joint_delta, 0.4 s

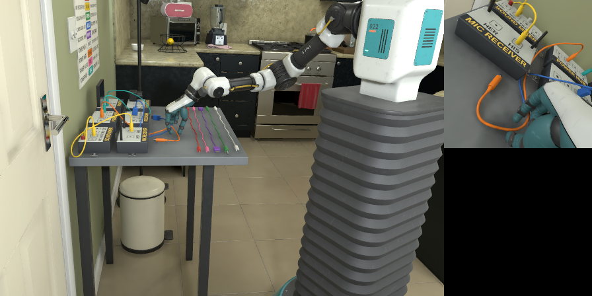R joints -2 47 89 28 -55 32, 437 -543 872, 0 0 -100, 90 -43 0, 5, tips 15 34 125, 16 64 126, 6 44 68, -10 42 61, -21 40 56. Torso joints 415. Base. Camera 1128 730 1338, -55 -76 -34, -82 56 6

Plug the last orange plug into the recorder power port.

R500500500500500500521t500484500i499511499m500500506r500499503l500500502 B500500500
